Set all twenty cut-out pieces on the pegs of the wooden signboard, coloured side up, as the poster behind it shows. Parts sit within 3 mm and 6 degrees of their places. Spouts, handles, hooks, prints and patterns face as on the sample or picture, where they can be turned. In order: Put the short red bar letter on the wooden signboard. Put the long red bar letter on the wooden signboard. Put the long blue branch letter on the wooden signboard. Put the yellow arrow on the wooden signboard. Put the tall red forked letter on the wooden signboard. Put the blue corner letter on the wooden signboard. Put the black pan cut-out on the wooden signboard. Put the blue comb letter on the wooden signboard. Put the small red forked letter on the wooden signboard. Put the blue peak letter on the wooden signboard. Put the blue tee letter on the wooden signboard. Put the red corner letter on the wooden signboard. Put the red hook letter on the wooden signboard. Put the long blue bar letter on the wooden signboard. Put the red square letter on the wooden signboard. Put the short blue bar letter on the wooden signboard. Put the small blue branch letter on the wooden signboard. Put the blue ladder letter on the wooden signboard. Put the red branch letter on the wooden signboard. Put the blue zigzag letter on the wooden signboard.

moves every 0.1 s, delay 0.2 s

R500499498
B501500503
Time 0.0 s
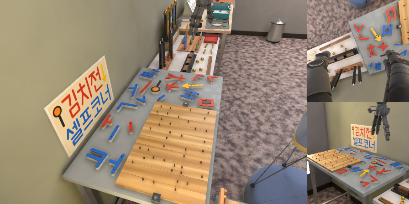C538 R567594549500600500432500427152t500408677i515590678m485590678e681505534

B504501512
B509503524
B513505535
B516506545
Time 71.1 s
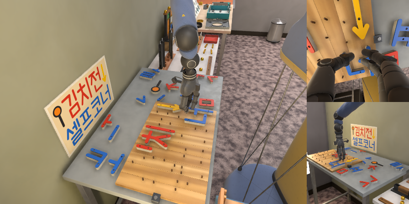C538 R535660450504600504563494577019t500479676i515520678m485520678e530510534

R477498551501526501500
R477498551500526500500e530500542
R478499550500526500500
R477499550501526501500e530508537
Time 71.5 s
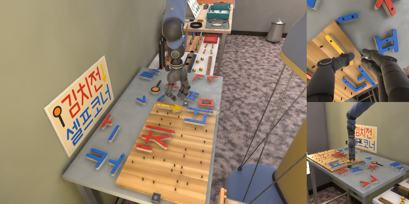C538 R523660472506600502588494547019t500479676i515520678m485520678e543510555

R477499551501525501500e537526543
R478498551501525501500e538531541
R479499552501526500500e531521530
R478500549501525500500e523509521
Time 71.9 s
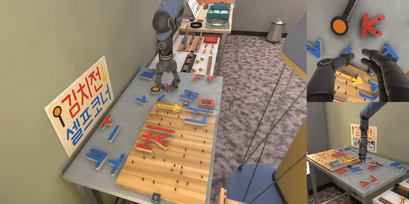C538 R512660495506600500599494509019t500479676i515520678m485520678e557518573

R480503543501522501500e517506514
R483505536501519501500
R488506525501514501500
R494506514501508501500
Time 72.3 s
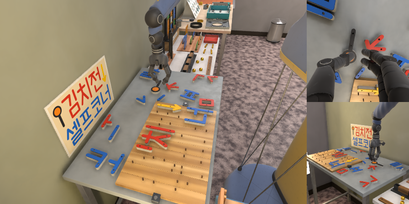C538 R502662514506600498597494475019t500479676i515520678m485520678e565521581

R498504506
hold
R501498499500500500500
hold
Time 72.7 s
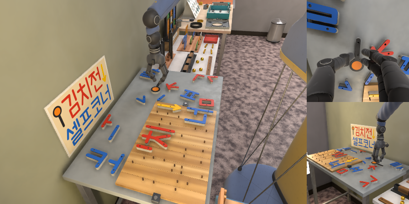C538 R500664519505600499594495468019t500479676i515520678m485520678e566523582

Rt500498501i500502500m500502500
R501503499t500497501i500503500m500503500
R502508499
R502511499
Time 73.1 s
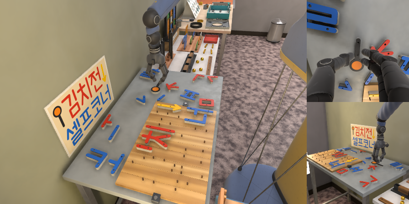C538 R500664519505600498594494467022t500477677i515521678m485521678e566523582

R501513499
R501511499
R501507499
R501503499
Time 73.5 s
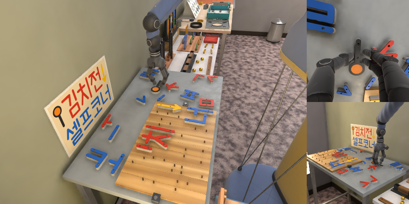C538 R500671519506600498594494467024t500476677i515523678m485523678e565526581

hold
hold
Rt500502500i500498500m500498500
Rt500506500i500495500m500495500
Ri500495500
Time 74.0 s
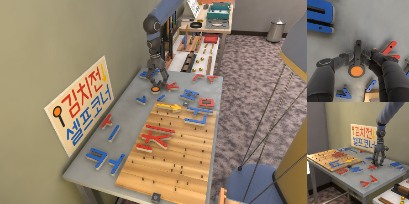C538 R500672519505600498594494467022t500477677i515522678m485522678e565527581

Rt500506500i500495500m500495500
Rt500506500i500495500m500495500
Rt500501500i500495500m500495500
Rt500504498i500497499m500498499
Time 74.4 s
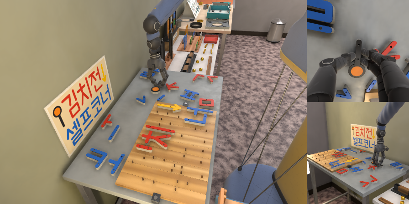C538 R500671519505600498594494467012t500483678i515517679m485517679e565527581

Rt500509496i500494497m500494497
Rt500515494i500491496m500491496
R501492498t500515494i500490496m500490496
R501483498i500489496
R500476493500502500500
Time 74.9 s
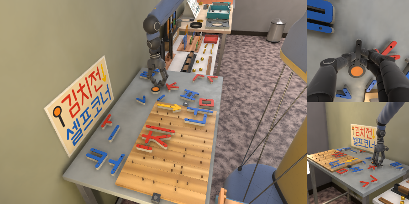C538 R501671519505600498594494467009t500484677i515516678m485516678e565526581

R499473484500504500500e496488497
R496476469500508500500e487491490
R495482455500512500500e479498482
R494490445500515500500
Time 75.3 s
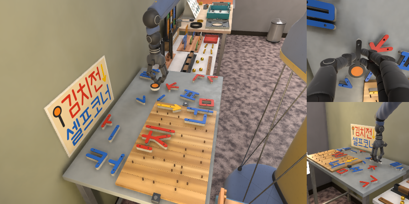C538 R500661511505600498592495461009t500484677i515516678m485516678e564522580

R493496440500516500500
R494500439500516499500e467510468
R493498439500516500500e468507466
R493498439500517500500e470509465
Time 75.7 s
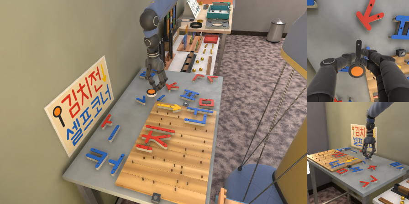C538 R497659483505600497578494438009t500484677i515516678m485516678e551524567

R493497438500517500500
R494499437500517500500
R493499438499517500500
R493499438499517500500e475513459
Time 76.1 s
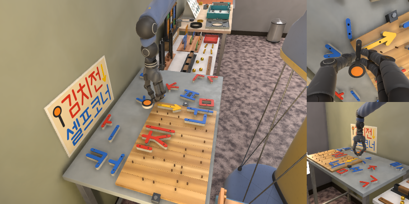C538 R495658456504600496560495420009t500484677i515516678m485516678e538528549

R494499438500517501500e476510457
R493498438500516501500e478511456
R493498438500516500500e479511453
R494499438500517500500e481512452
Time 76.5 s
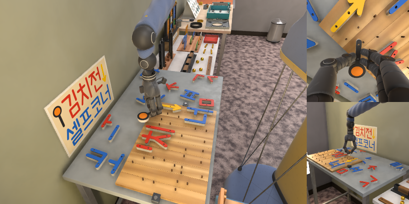C538 R492658428503600495537494407009t500484677i515516678m485516678e528533529

R493498438499517501500e483512451
R493499439499517501500
R493499439500517501500
R494499438500516501500
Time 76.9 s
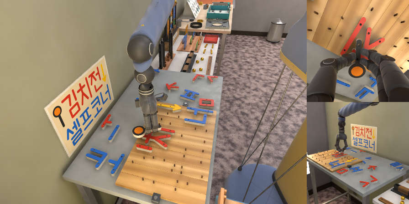C538 R490658405502600494515494401009t500484677i515516678m485516678e521538507

R494499438500516501500e491510443
R493499439500517501500e494508444
R494501440499516501500e496507444
R495504447499514501500e497497446
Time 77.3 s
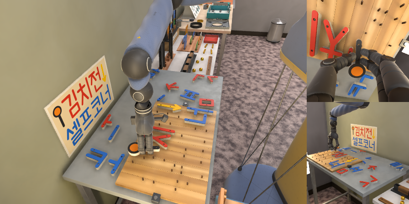C538 R487659374500600494486494401009t500484677i515516678m485516678e517542481

R496507455500512501500e500499452
R497507468500509501500e502507465
R498507482499505501500e502508482
R499504493499502501500e501506492
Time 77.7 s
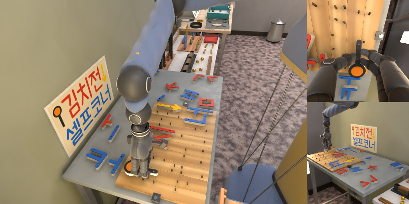C538 R486662358499600495471495404009t500484677i515516678m485516678e518542461

hold
R501499500
hold
hold
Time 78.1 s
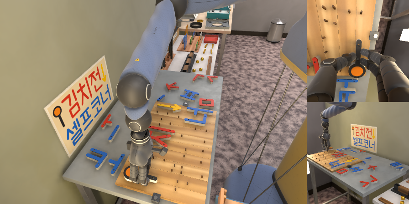C538 R486663356498600494470494405009t500484677i515516678m485516678e518543459

hold
hold
R501499500
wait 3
R502500500
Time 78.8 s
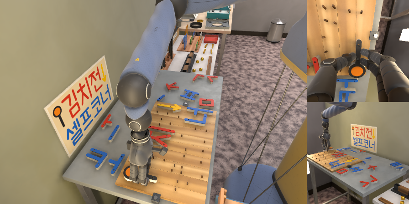C538 R486663356498600494470493405009t500484677i515516678m485516678e518543459

R502501500
R502502500501500499500
R501503499
R501504499
R500504500
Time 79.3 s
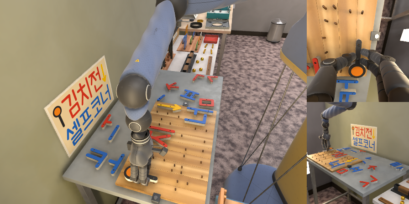C538 R486665356499600494470495405009t500484677i515516678m485516678e518544459

R501504500
R501505500
R501504500
R501503499
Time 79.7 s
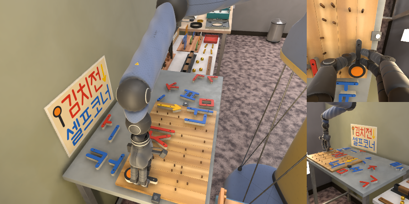C538 R486667356499600495470495405009t500484677i515516678m485516678e519546458

R501502499
hold
hold
R501499499
hold
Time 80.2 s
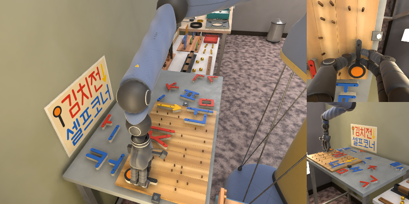C538 R486668356499600495470495405011t500483677i515517678m485517678e519546458

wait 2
Rt500509496i500492497m500493497
Rt500503499i500498499m500498499
Rt500499500i500501500m500501500
Rt500498500i500502500m500502500
Rt500497500i500503500m500503500
Rt500495500i500504500m500504500
Rt500494500i500504500m500505500
Ri500503500m500503500
hold
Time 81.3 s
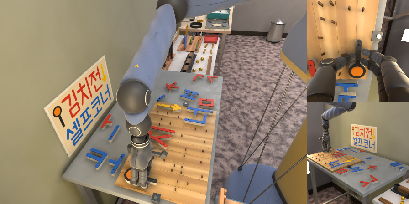C538 R486668356499600495470495405019t500479677i515520678m485521678e519546458

hold
R501498500
R501493500
R501488499
R501485499
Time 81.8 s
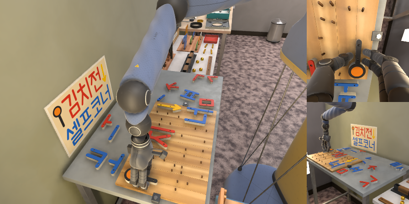C538 R486667356499600495470495405025t500476677i515523678m485523678e519546458

R501485500
R501491500
hold
R501499499
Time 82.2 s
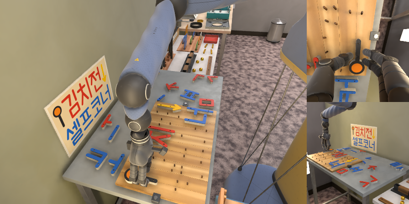C538 R486662356499600494470494405025t500476677i515523678m485523678e518543459

hold
hold
R500499500i500501500
R494497503500501500500t500491500i500509500m500509500
R486496509t500485500i500516500m500516500
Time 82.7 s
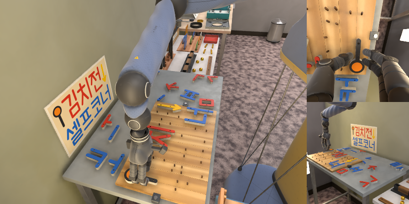C538 R485662356499600495470495405025t500475677i515523678m485523678e518543459

R475495516500501500500
R465496522501502500500m500508500
R458496527501503500500e499494499
R455497529501503501500e499494498
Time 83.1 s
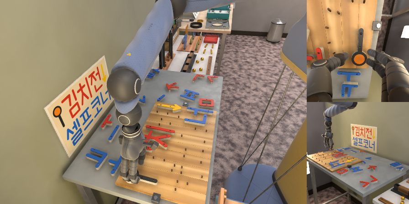C538 R475660363499600495468495406054t500461677i515538678m485537678e518542461

R453498529501502501500e501498495
R454499529501502501500e501501490
R455499529501503501500e500502483
R456501528501503501500
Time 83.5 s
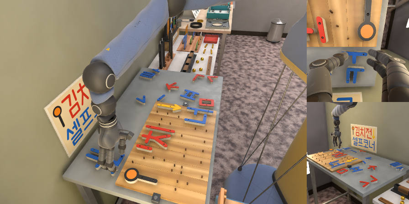C538 R453660375499600496464496407055t500461677i515539678m485538678e518540460

R461504524501502501500
R469507519501502501500
R481507513
R491506507
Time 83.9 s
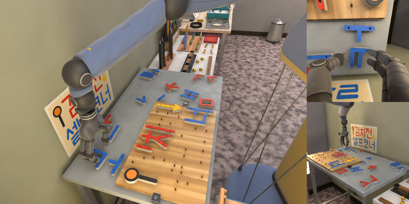C538 R434663386500600497460497408055t500461677i515539678m485538678e519542451

R497503503
hold
hold
hold
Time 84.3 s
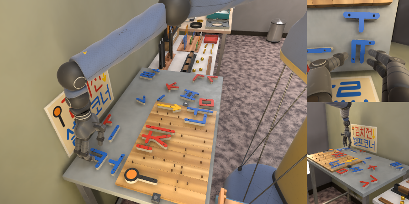C538 R432664387499600497460497408055t500461677i515539678m485538678e520544448

hold
hold
R503499499
hold
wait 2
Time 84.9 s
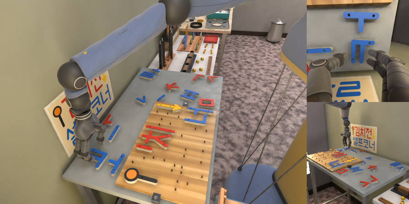C538 R432664387499600497460497408055t500461677i515539678m485538678e520544448

R502504500
R502509500
R502513500
R501512499
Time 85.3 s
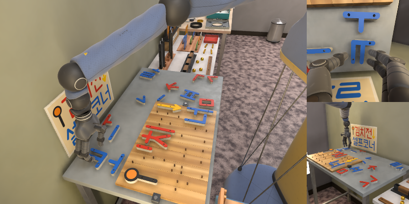C538 R432667387499600497460497408055t500461677i515539678m485538678e520546447

R502510500
R503507500
hold
hold
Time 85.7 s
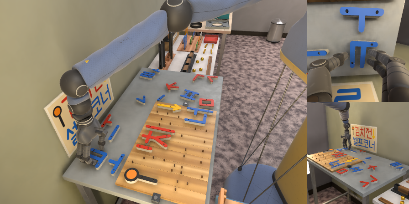C538 R432672387499600497460497408055t500461677i515539678m485538678e522549444

hold
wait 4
Rt500509500i500491500m500492500
Rt500513500i500487500m500488500
Ri500488500m500488500
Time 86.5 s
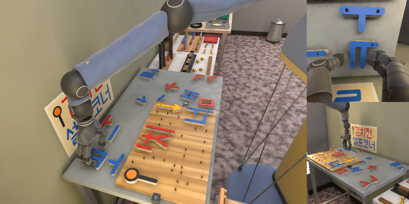C538 R432672387499600497460497408046t500465677i515534678m485534678e522549444

Rt500503498i500498499m500499499
R503499501t500508497i500495498m500496498
Rt500514495i500492497m500492497
R502494500i500491497m500491498
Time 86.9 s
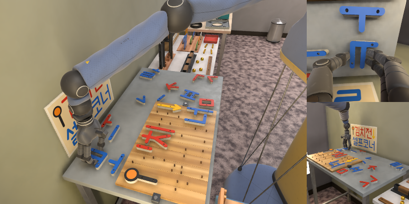C538 R432672387499600497460497408042t500468677i515532678m485532678e522549444

R502485500t500515496i500489497m500489498
R507477501500498500500t500514496
R515473503500494499500
R526476506500489499500m500489497
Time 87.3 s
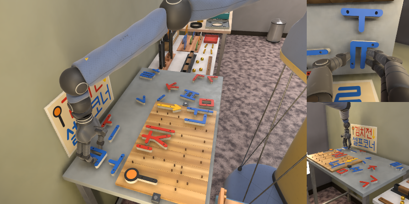C538 R433665388498600497463497407041t500469676i515532678m485532678e520545449

R537482508500483500500
R546488510500479500500
R552494511500475499500
R557498511500473498500
